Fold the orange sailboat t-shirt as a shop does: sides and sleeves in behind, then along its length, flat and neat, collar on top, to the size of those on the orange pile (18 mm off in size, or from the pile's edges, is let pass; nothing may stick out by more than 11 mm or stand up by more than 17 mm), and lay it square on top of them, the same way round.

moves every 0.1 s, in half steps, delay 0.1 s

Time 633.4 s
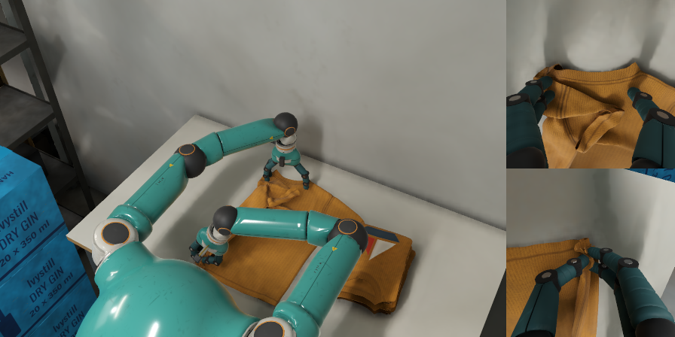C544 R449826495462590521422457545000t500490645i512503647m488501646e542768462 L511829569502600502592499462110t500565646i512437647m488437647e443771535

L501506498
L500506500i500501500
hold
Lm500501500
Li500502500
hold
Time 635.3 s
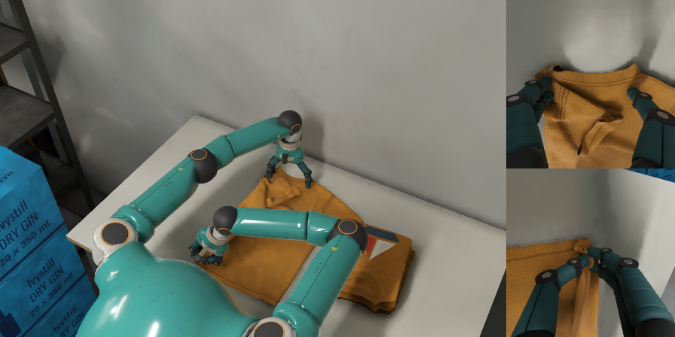C544 R449826495462590521422457545000t500490645i512503647m488501646e542768462 L513829573500600502589500454110t500564646i512437646m488437647e452771529

L507504507498506499500
L507504510
L505504506501504498500m500502501e548500456
L502504504501504498500e526502474
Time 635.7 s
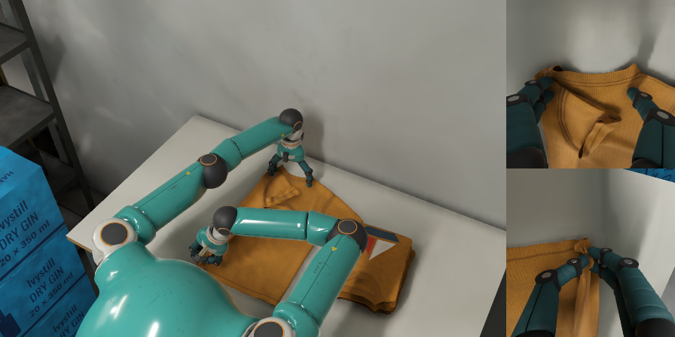C544 R449826495462590521422457545000t500490645i512503647m488501646e542768462 L515829574501600501587500451110t500564646i512437646m488437647e460771523

hold
Lm500503500
hold
Li500501501m500502500
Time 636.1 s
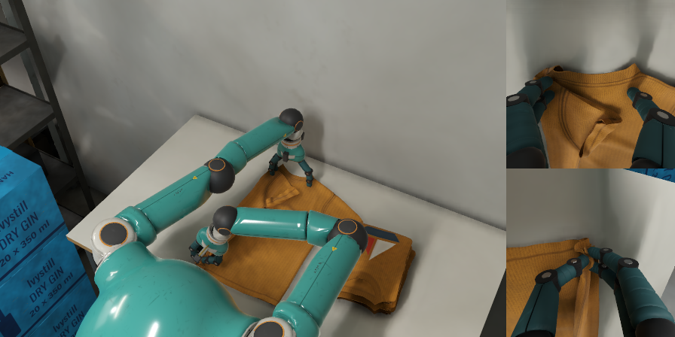C544 R449826495462590521422457545000t500490645i512503647m488501646e542768462 L515829575501600502587500450109t500564646i512437647m488437646e463771519

hold
L502504501
hold
L502504504i500501500e481500516
L502504504501502498500e466502535
L504504505502502497500e462502532
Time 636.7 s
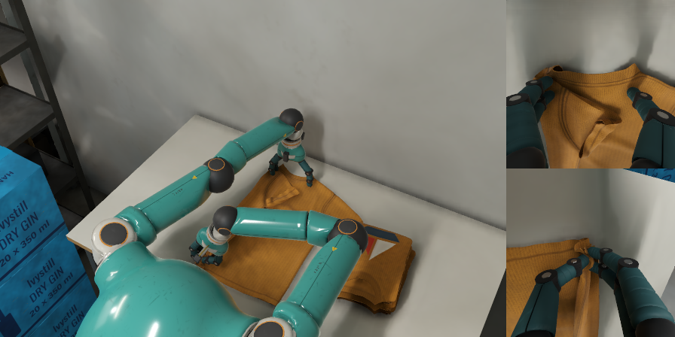C544 R449826495462590521422457545000t500490645i512503647m488501646e542768462 L515829575501600502587500450109t500564646i512437647m488438646e462771521

L505504506503502495500m500501501
L504504505503502495500
L504504505503502495500
L504504508503502495500
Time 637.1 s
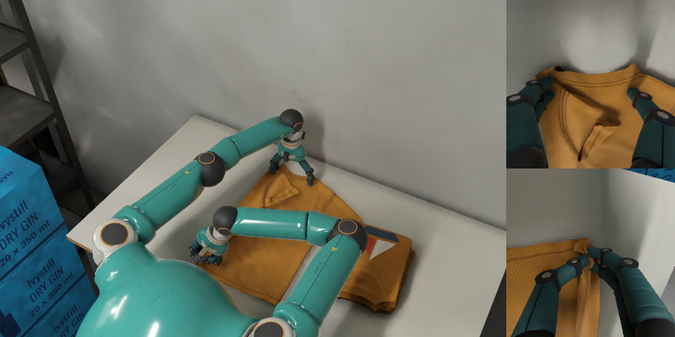C544 R449826495462590521422457545000t500490645i512503647m488501646e542768462 L516829576503600506586500449109t500564646i512438647m488437647e454771527

L505504506503502495500i500500499
L504504505503502495500
L504504505i500499500
L502504504500502497500m500502500
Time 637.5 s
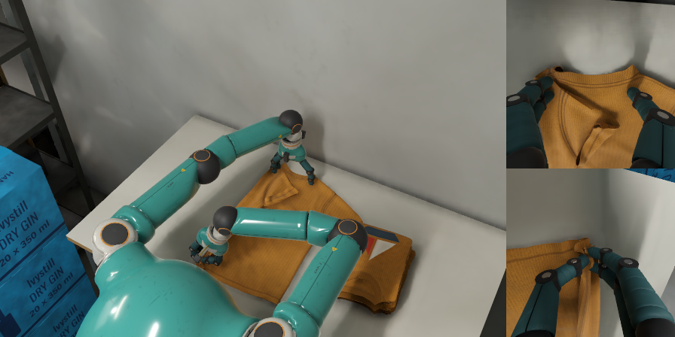C544 R449826495462590521422457545000t500490645i512503647m488501646e542768462 L516829577505600509585500448110t500564646i512438646m488437647e453771529

hold
hold
hold
Rt500522487i500484490m500485490
Rt500505496i500501497m500503497
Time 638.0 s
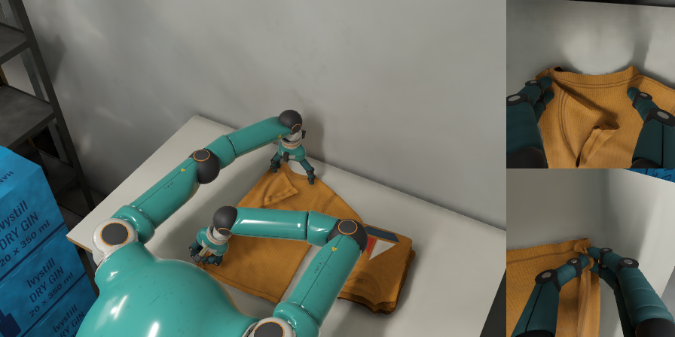C544 R449826495462590521422457545000t500490645i512503647m488501646e542768462 L517829577505599508585500448110t500564646i512437647m488437646e453771528

Rt500490500i500515500m500518500 Lm500502501
Rt500485501i500518500m500520501
Rt500484502i500518501m500520501
Rt500492501i500509501m500509501
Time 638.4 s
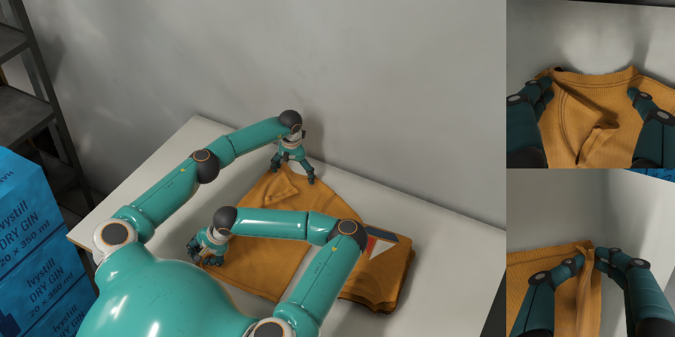C544 R449826495462590521422457545024t500478645i512520646m488520646e542768462 L517829577505599508585500448110t500564645i512437647m488437646e453771529

Rt500498500i500502500m500502500
Rt500501500i500499500
Rm500499500 Lm500503501
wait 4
R502500501500500497500
R502500501498500496500
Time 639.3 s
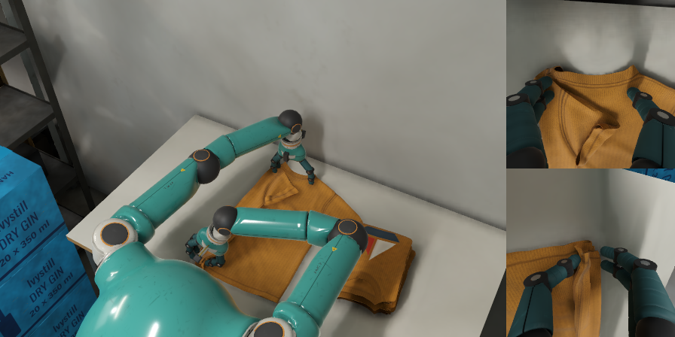C544 R449826495463590521422457545028t500477645i512522646m488522646e542768462 L517829577505599509585500448110t500564645i512437647m488437647e453771528

R499500502494500491500
R499500502492500487500
R500498503492500484500
R502498501492500484500
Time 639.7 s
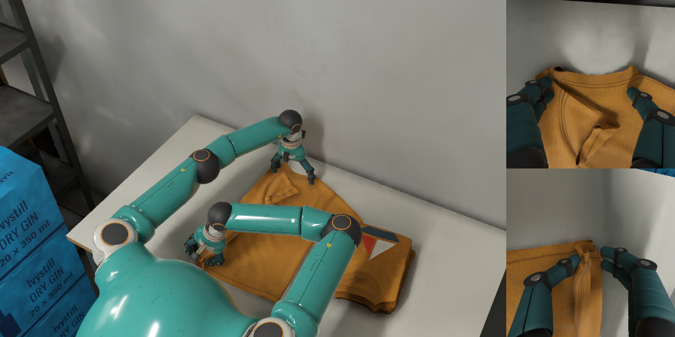C544 R449826496469594517419465547028t500477645i512522646m488522646e539766464 L516829577505599509585500447110t500564645i512437647m488437647e453771528

R502500501490498483500
R502500501490498483500
R503500502491500481500
R503500502493500483500
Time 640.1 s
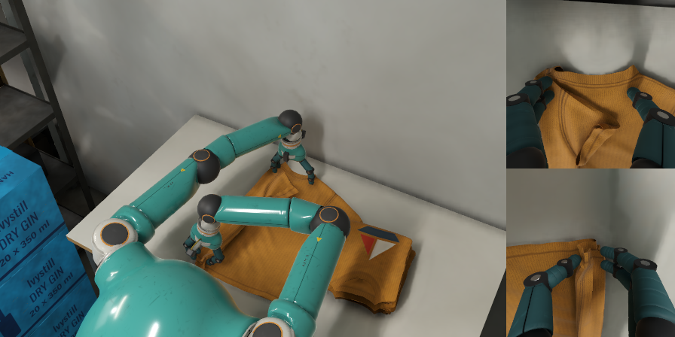C544 R450826495481598510415479548028t500477645i512522646m488522646e532762467 L516829577505599509585500447110t500564645i512437647m488437647e453771528

R504502501492500484500e471482509
R506504499492500487500
R507502497492500487500
R508502496492500487500
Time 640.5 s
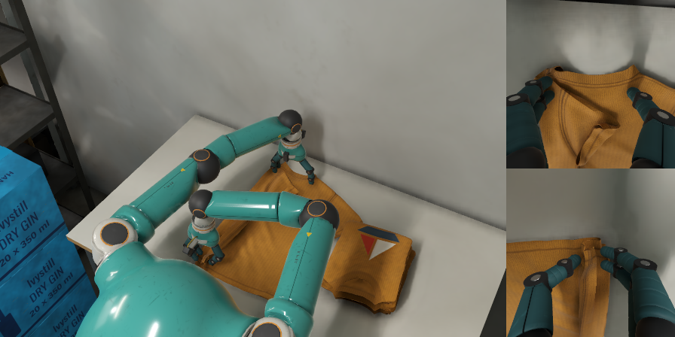C544 R451826495494600503413493549028t500477645i512522646m488522646e525758469 L516829577505599509585500448110t500564645i512437647m488437647e453771528

R507502497494500488500
R508502499495500489500
R510502497496500492500
R511502495496500495500
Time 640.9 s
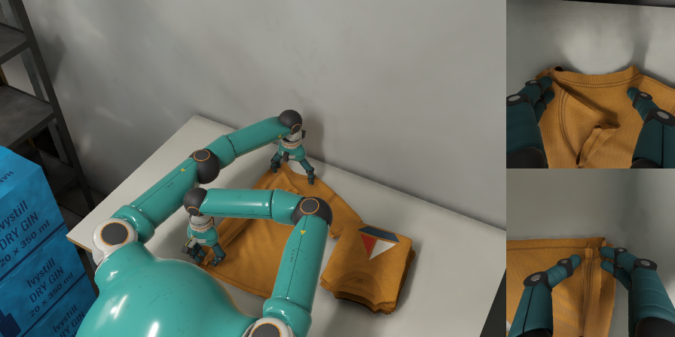C544 R453826494502600499413502549028t500477645i512522646m488522646e522757470 L516829577505599509585500447110t500564645i512437647m488437647e453771528

R512500494496500495500
R515500493497500493500
R516502492497500493500
R516502492498500496500
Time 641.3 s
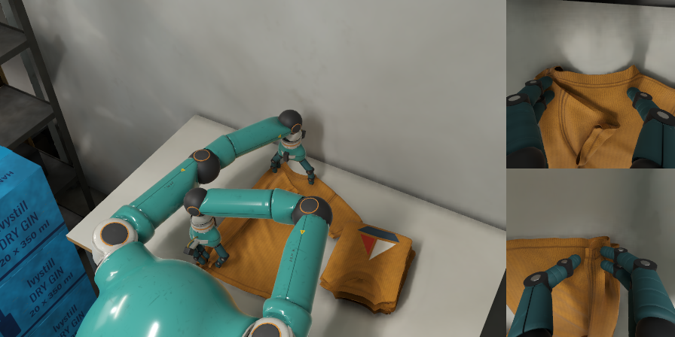C544 R456826493505600497413506549028t500477645i512522646m488522646e522757470 L516829577505599509585500447110t500564645i512437647m488437647e453771528

R516502492498500496500
R519502491496500495500 Lm500502500
R519500491
R516500492
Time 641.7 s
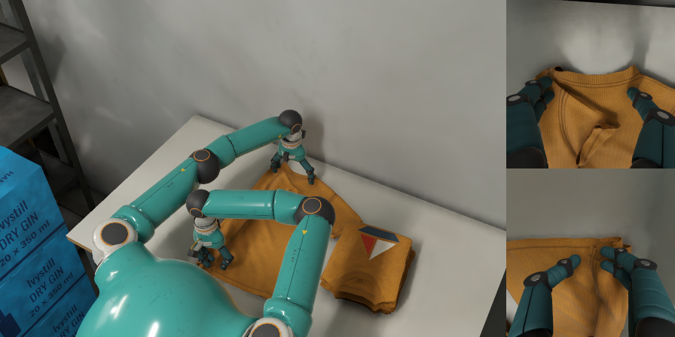C544 R459827491509600495413510549028t500477645i512522646m488522646e524756469 L516829577505599509585500447110t500564645i512437647m488437646e453771528

R516502492
R516502492
R516502492e515492493
R516500492
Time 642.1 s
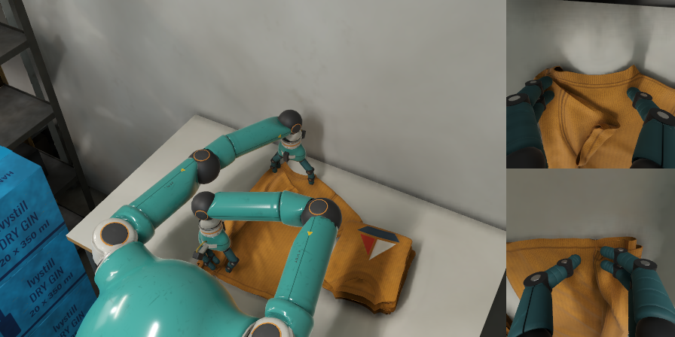C544 R463827488508600495413510549028t500477645i512522646m488522646e528756468 L517829577505599509585500447110t500564645i512437647m488437646e453771528

R517500493 Lm500503501
R516500492
R515500493
R513498495
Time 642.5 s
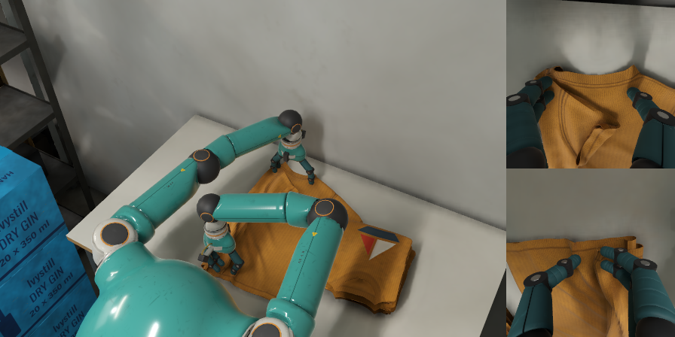C544 R467827487508600495413510549028t500477645i512522646m488522646e531755466 L517829577505599509585500447110t500564645i512437647m488437646e453771528

R513494495
R513490495
R511488495
R510488497 Lm500503502
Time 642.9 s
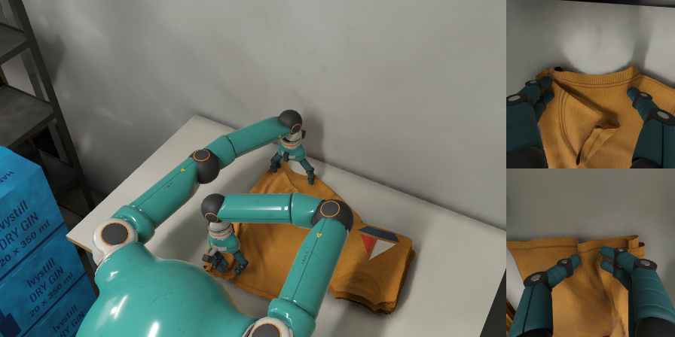C544 R469825485508600495413510549028t500477645i512522646m488522646e534754465 L517829577505599509585500447110t500564645i512437647m488437646e453771528

R506490499
R503492500
R503496500 Lm500503501
hold
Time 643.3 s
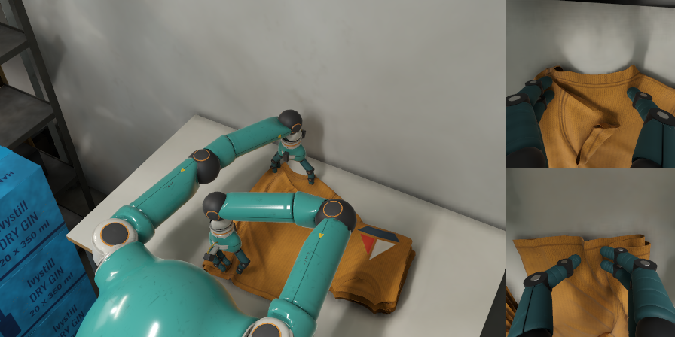C544 R470823485509600495413510549028t500477645i512522646m488522646e535753464 L516829577505599509585500447110t500564645i512437647m488437647e453771528

L502506501
Lm500503500
hold
Rt500495500i500505500m500505500
R499500502t500487500i500513500m500513500
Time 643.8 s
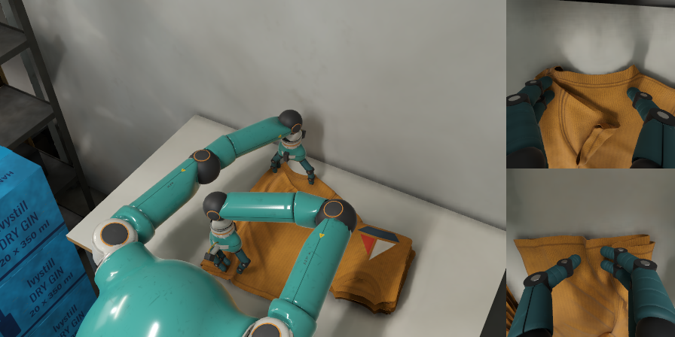C544 R470823485509600495413510549028t500477645i512522646m488522646e535753464 L516829577505599509585500448110t500564645i512437647m488437647e453771528

R499498502t500479500i500521500m500521500
R498496503t500477500i500523500m500523500
R498494503502500501500
R497494505
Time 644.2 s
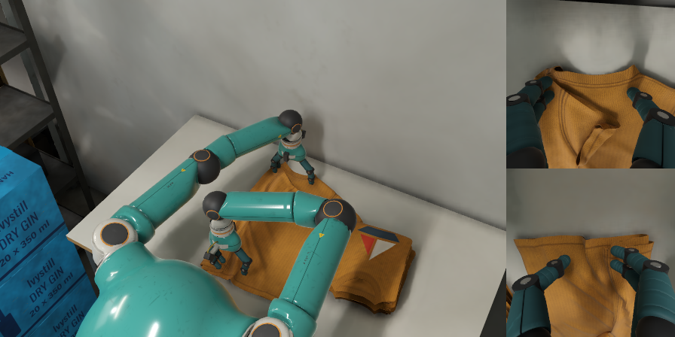C544 R470823485508600495413510549073t500454646i512544647m488544647e535753464 L517829577505599509585500448110t500564645i512437647m488437646e453771528

R497496505500502503500
R495498504500500503500
R495498504503500502500
R494498505
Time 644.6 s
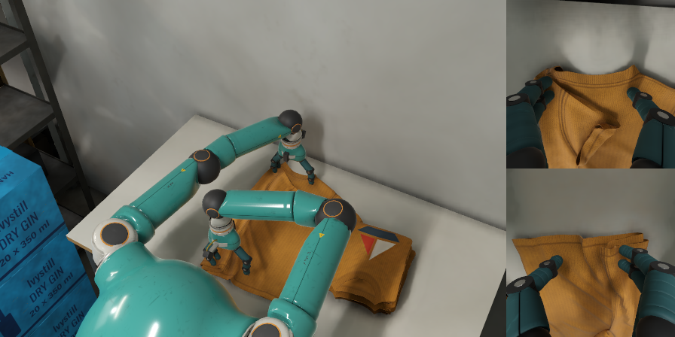C544 R469822486507600496413508549083t500449645i512549647m488549647e535753464 L517829577505599509585500448110t500564645i512437647m488437646e453771528

R497498505500500503500
R497500505500500503500
R497502505502500504500
R495506504502500504500
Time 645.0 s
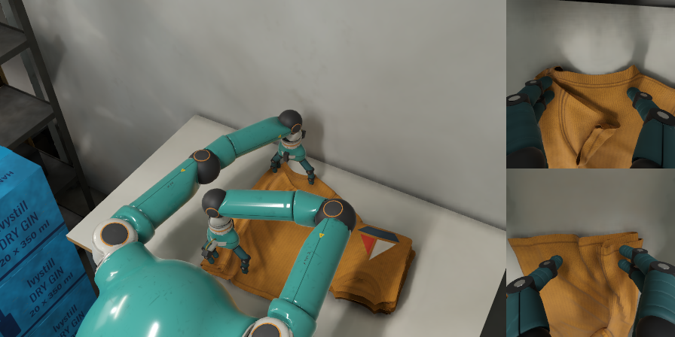C544 R468821487505600498413506549083t500449645i512549647m488550647e535753464 L517829577505599509585500448110t500564645i512437647m488437646e453771528

R495510504502500504500
R494512505502500504500
R494514505502500504500
R498514503
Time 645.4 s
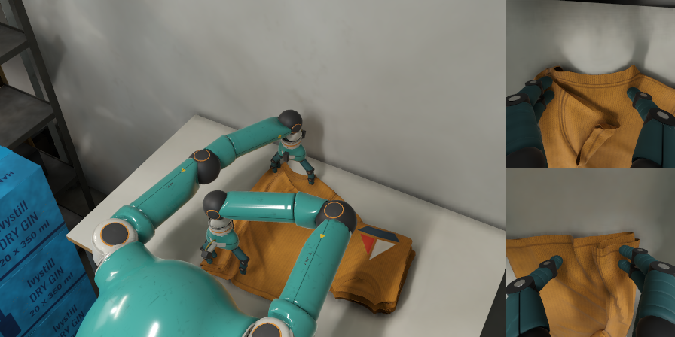C544 R467823488502600499413502549083t500449645i512549647m488550647e535754464 L517829577505599509585500448110t500564645i512437647m488437646e453771528

R499516502500500503500
R499516502
R499516502
R499514502
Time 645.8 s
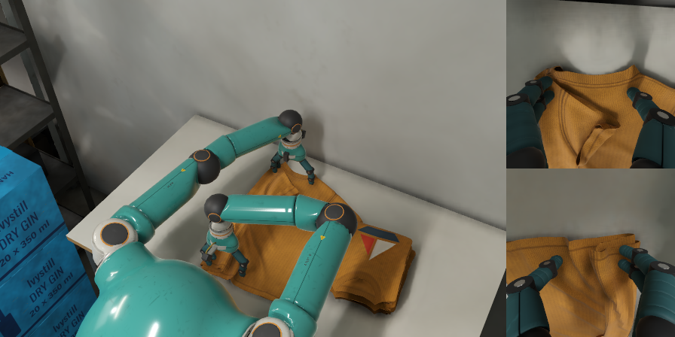C544 R466826488500600500413501549083t500449645i512549647m488550647e535757464 L517829577505599509585500448110t500564645i512437647m488437646e453771528

R499514502
R500510500
R500508500i500501500 Lm500502501
hold
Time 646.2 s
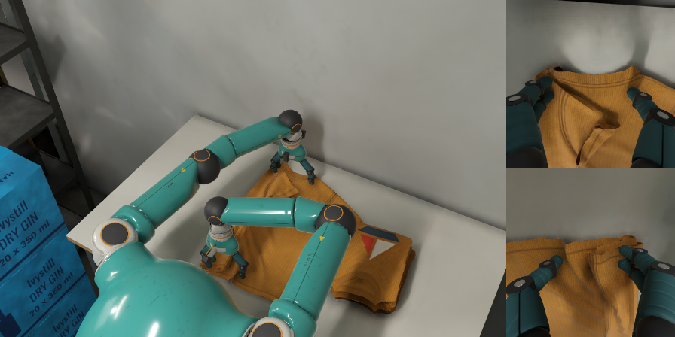C544 R466829488500600500413500549083t500449645i512549646m488549646e535758465 L517829577505599509585500448110t500564645i512437647m488437646e453771528

hold
Lm500503501
Ri500502500m500502500
Rt500497500i500506500m500505500
R499506502t500488500i500516500m500515500
R498506503i500518500m500517500
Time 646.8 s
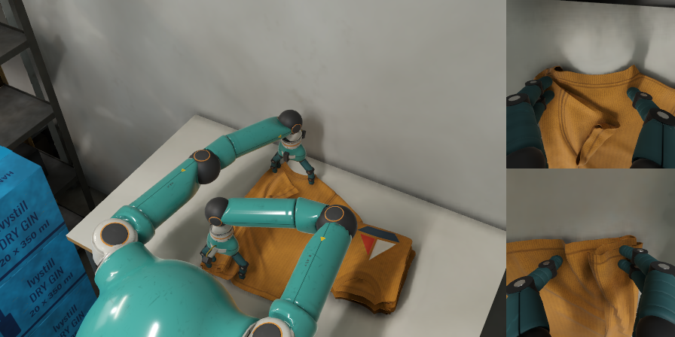C544 R466829488500600500413499549084t500449645i512550646m488550646e536759465 L517829577505599509585500448110t500564645i512437647m488437647e453771528

R495506504i500516499m500515499e489494505
R493506503m500509499
R493504503
R495504504i500501500m500502500
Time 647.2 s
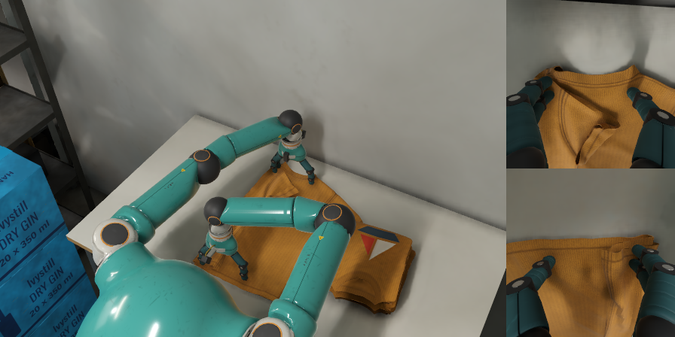C544 R465829489500600500413500549113t500438646i512568646m488567646e534758465 L517829577505599509585500447110t500564645i512437647m488437647e453771528

R494504505t500499500i500499500m500499500
R494502505t500505500i500497501m500497501
R493502503t500513501i500490502m500491502
R495504504t500522501i500483503m500484503
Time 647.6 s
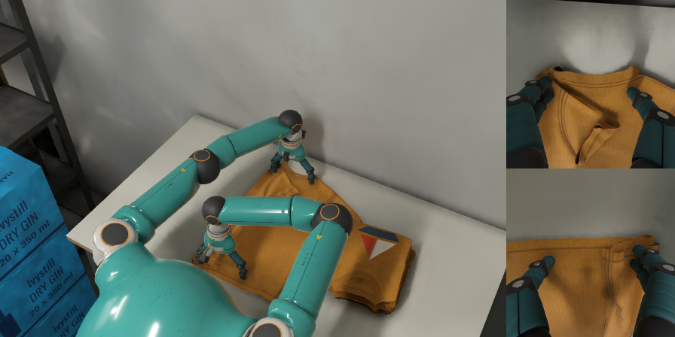C544 R463829490500600500413500549110t500440645i512567646m488566646e533758466 L517829577505599509585500447110t500564645i512437647m488437647e453771528

Rt500526500i500479504m500479503
R500506500t500517500i500484503m500484503 Lm500503501
Rt500505500i500491501m500492501
Rt500494500i500498500m500499500 Lm500503501
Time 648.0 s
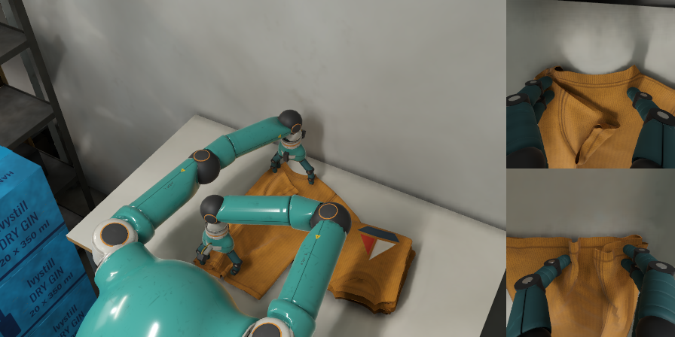C544 R462829491499600501413499549073t500464646i512554649m488553649e532758466 L516829577505599509585500447110t500564645i512437647m488437647e453771528

Rt500491500i500500499m500501499
R504508498498500496500i500500499
Rt500496499i500499499m500499499
hold
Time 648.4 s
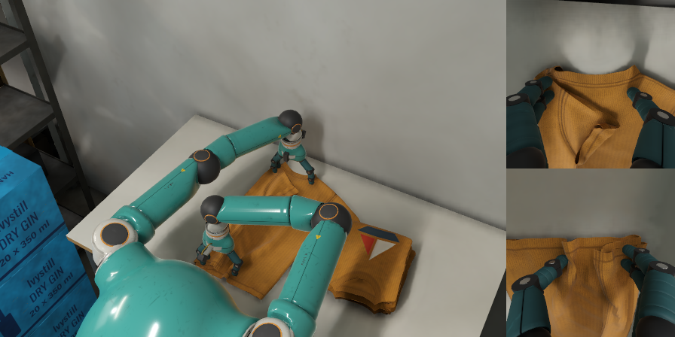C544 R463829490499600501413499549081t500456646i512555648m488554648e533758466 L517829577505599509585500447110t500564645i512437647m488437647e453771528

Rt500498499
Rt500498500i500499500m500499500
Rt500497500m500500499
Ri500500499
Lm500503500
R502504501498500496500
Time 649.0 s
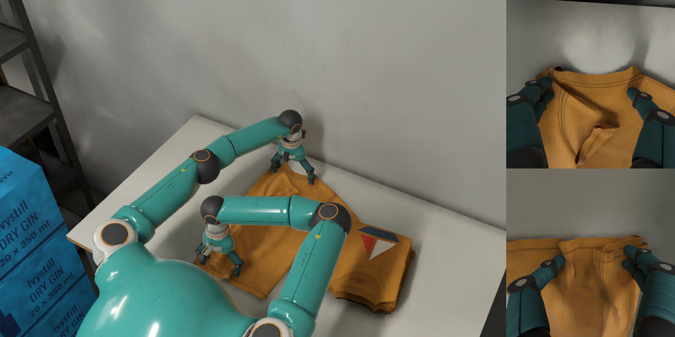C544 R463829490499600501413499550086t500452646i512556646m488555646e533758466 L517829577505599509585500447110t500564645i512437647m488437647e453771528

R502502501t500499500i500499501
hold
Lm500503501
R500502500m500500501
hold
R500502500498500496500
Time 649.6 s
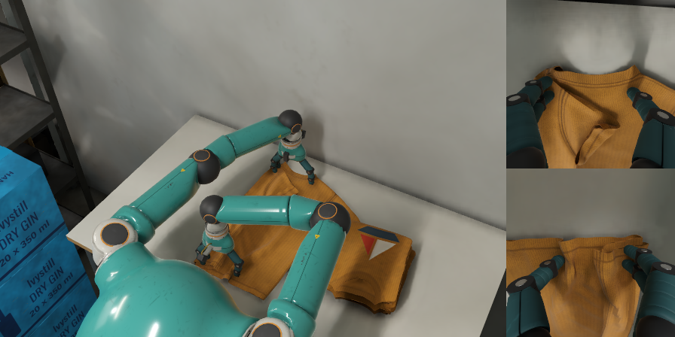C544 R463829490500600500413500550087t500452646i512556647m488555646e532758466 L517829577505599509585500447110t500564645i512437647m488437646e453771528

hold
R502502501t500496500i500499500m500499500
Rt500485500i500507500m500507500
Ri500508500m500509500
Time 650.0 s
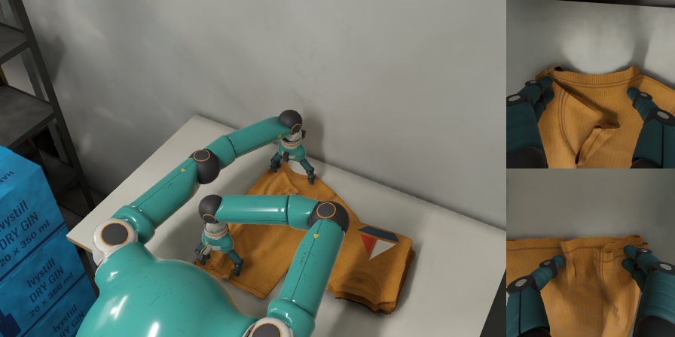C544 R463829490501600500413501550087t500451646i512556647m488555647e531757466 L517829577505599509585500447110t500564645i512437647m488437646e453771528

Ri500508499m500509499
Ri500505499m500506499 Lm500503502
hold
Ri500502500
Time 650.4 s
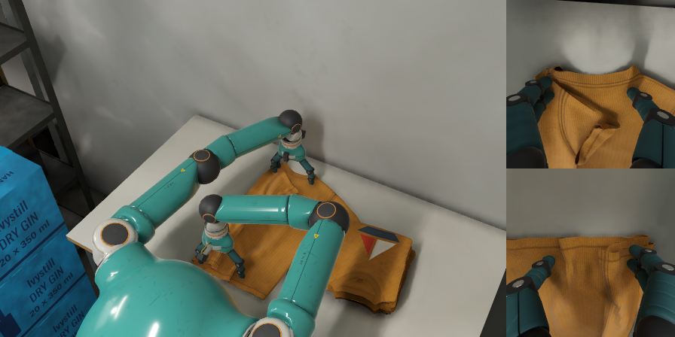C544 R463829490501600500413501550109t500437646i512564646m488564646e531757466 L517829577505599509585500447110t500564645i512437647m488437646e453771528

Rm500501500
Ri500499501 Lt500494500i500506500m500506500
Rm500499500 L500502500t500488500i500512500m500510499
Ri500498501 L500500500500502497500i500512500m500510500
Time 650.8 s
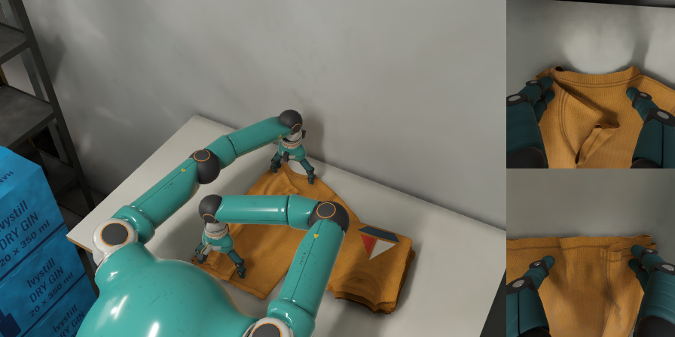C544 R463829490502600500413501550112t500437646i512565646m488565646e531757466 L516829577505599509585500447105t500561646i512440647m488438647e453771528

Ri500497501m500498500 L500496500t500493500i500512500m500512500
Rm500498500 L500492500500500497500t500496500i500512500m500512500
R501502498i500497500 L501488498t500496500i500512500m500512500
Ri500496500m500498500 L500484500501500496500t500494500i500512500m500512500
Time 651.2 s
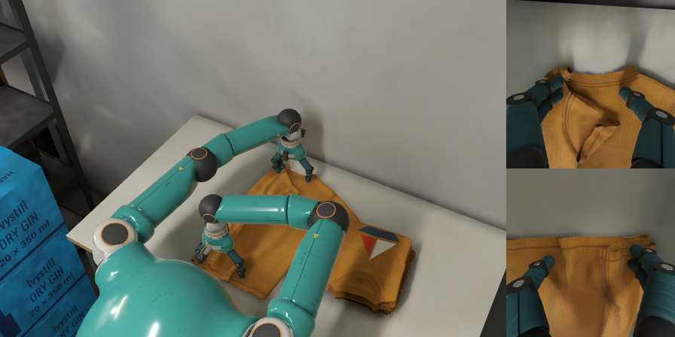C544 R463829490501600500413501549110t500436646i512564647m488564646e531757466 L516827577507599509585499447080t500551646i512455647m488452647e451770530

L498484499t500493500i500512500m500512500
R500502500 L497484498t500492500i500512500m500512500
Ri500497501m500499501 L496484495498504496500t500492500i500505500m500511500
L493482493496510495500t500490500i500505500m500505500
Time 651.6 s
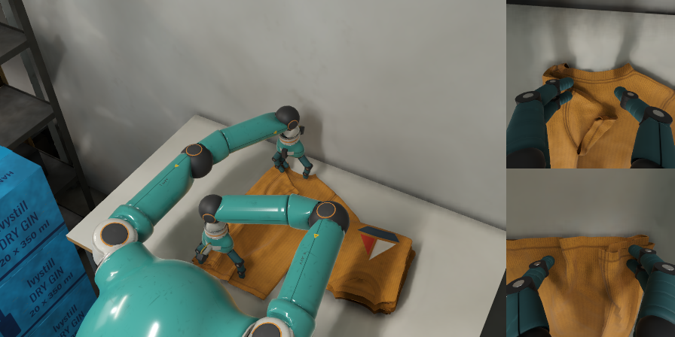C544 R463829490501600500413501550109t500436646i512562646m488562646e531757466 L516824577509599509584497447058t500543646i512469647m488466647e448768532

Rm500498501 L486482488495512497500t500488500m500504500
L486482482493512495500t500498500
L483484478493512495500t500487497i500512497m500513497
L480486476493512495500t500496500i500501500m500501500
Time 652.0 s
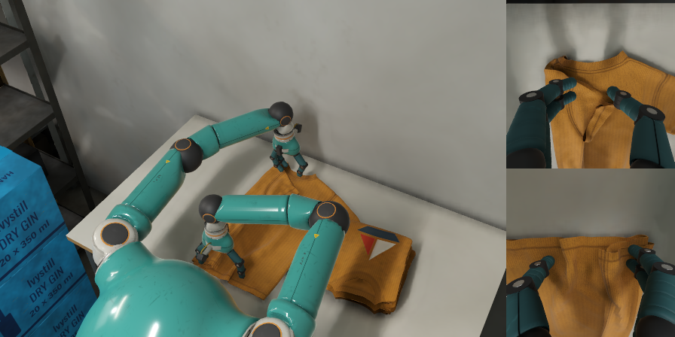C544 R463829490501600500413501550108t500437646i512562647m488562647e531757466 L514820573513599504579492440045t500534646i512472647m488471647e441767536

L480486476493512495500t500489498i500506499m500507499
L480490476492512497500t500501501i500495501m500495501
L482494477492512497500t500502501
L483498478492512497500t500504501
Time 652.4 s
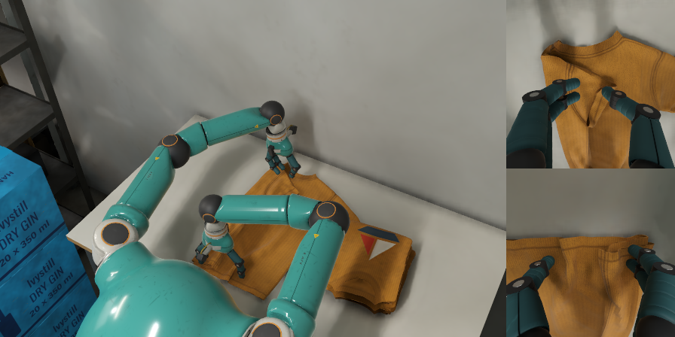C544 R463829490501600500413501550108t500437646i512562647m488562647e531757466 L509817568516599498573487433033t500526645i512476646m488476646e432766539

Ri500497500 L483500483491514499500
L484502484491514499500
L483502486490514497500
Ri500498500 L482504487488514499500
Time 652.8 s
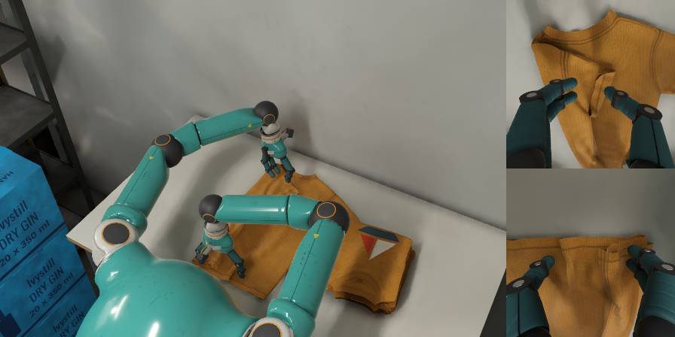C544 R463829490501600500413501550108t500437646i512561646m488562647e531757466 L505817563517598489565481426039t500529645i512473646m488472646e426767541

Rm500499500 L483506490490512500500
Ri500499501 L485508490493512500500
L487508491493510500500
L489508492493508500500
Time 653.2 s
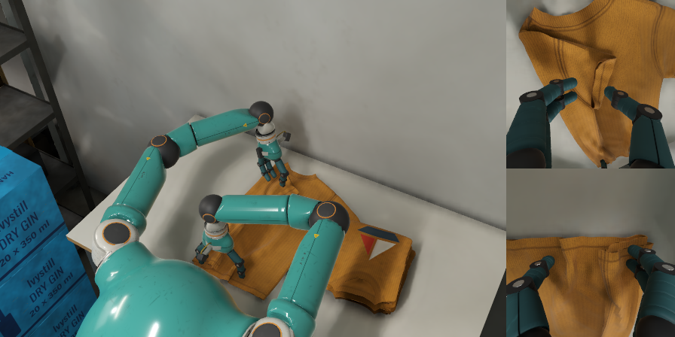C544 R463829490501600500413501550108t500437646i512561646m488562647e531757466 L502818561516597483558476422039t500529645i512473646m488472646e424769542

L491506496496506499500
Ri500499500 L494504498497504500500
hold
hold
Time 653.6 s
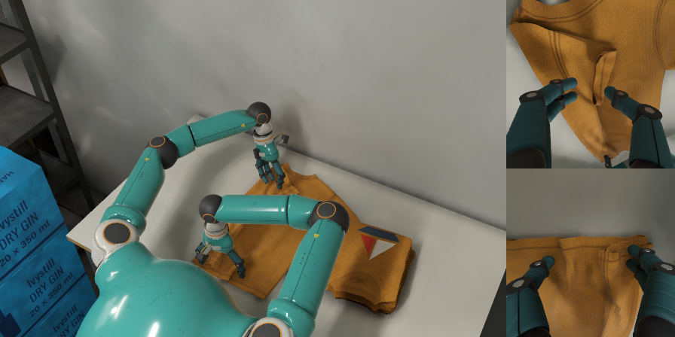C544 R463829490501600500413501550108t500437646i512561647m488562647e531757466 L500819560516596479556474421039t500529645i512473646m488472646e423770542

L501504498
L502506497502500501500
L506510495503502502500
L510512493505502503500
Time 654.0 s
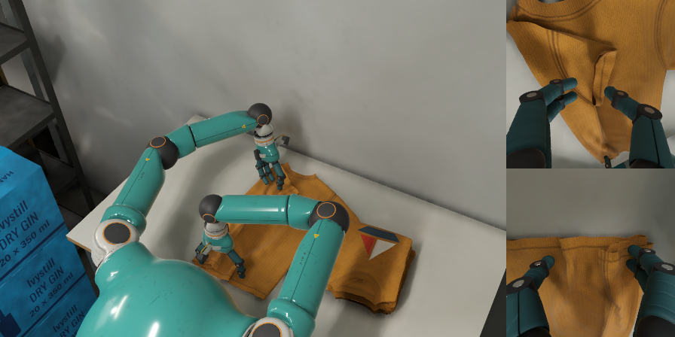C544 R463829490501600500413501550108t500437646i512561647m488562647e531757466 L501820560515597479556474421039t500529645i512473646m488472646e423770542

Ri500500501 L510514490505502503500
L510512490505502503500
L509512491
L507512493503500502500
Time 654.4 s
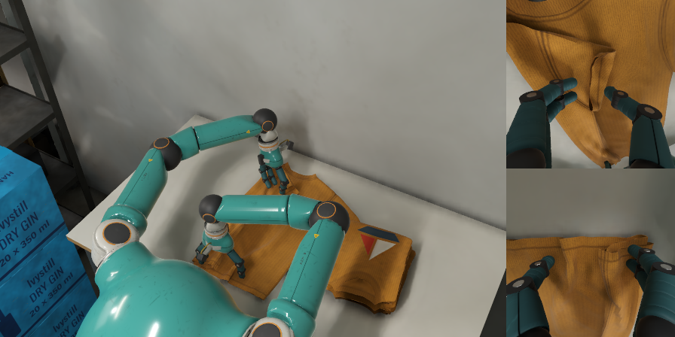C544 R463829490501600500413501550108t500437646i512562647m488562647e531757466 L503823558512598483555479419039t500529645i512473646m488472646e426771542

L506512492503500502500
Ri500500499 L507510490503500502500
L508508489503500502500
L508504489
